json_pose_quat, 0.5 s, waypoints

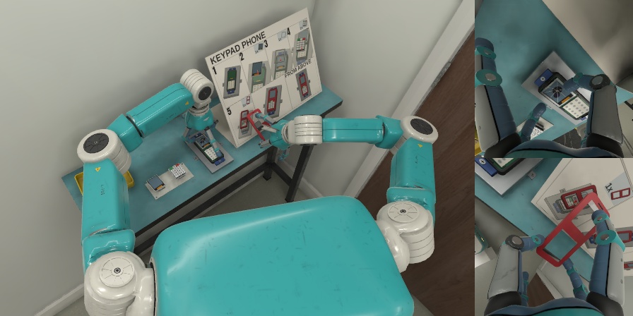R 470 -133 69, 58 21 -79, 42 -90 8, 42, tips 0 -28 123, 75 0 121, 0 28 123, -75 0 121. L 533 72 37, 0 0 -100, 45 -89 0, 40, tips 0 27 111, 96 0 108, 0 -26 111, -95 0 110. Base. Camera -126 124 855, 56 -15 -82, -20 -98 4
{"right": {"position": [0.470, -0.133, 0.069], "rotation": [0.035, -0.920, -0.218, -0.323], "gripper": 0.042, "thumb": [0.000, -0.028, 0.123], "index": [0.075, 0.000, 0.121], "middle": [0.000, 0.028, 0.123], "ring": [-0.075, 0.000, 0.121]}, "left": {"position": [0.533, 0.072, 0.037], "rotation": [0.000, 0.973, 0.232, 0.001], "gripper": 0.040, "thumb": [0.000, 0.027, 0.111], "index": [0.096, 0.000, 0.108], "middle": [0.000, -0.026, 0.111], "ring": [-0.095, 0.000, 0.110]}, "base": [0.000, 0.000, 0.000]}

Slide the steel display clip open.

{"right": {"position": [0.469, -0.133, 0.069], "gripper": 0.027, "thumb": [0.000, -0.010, 0.115], "index": [0.075, 0.000, 0.122], "middle": [0.000, 0.002, 0.111], "ring": [-0.075, 0.000, 0.122]}, "left": {"position": [0.533, 0.072, 0.022], "thumb": [0.000, 0.028, 0.111], "middle": [0.000, -0.027, 0.111], "ring": [-0.097, 0.000, 0.108]}}
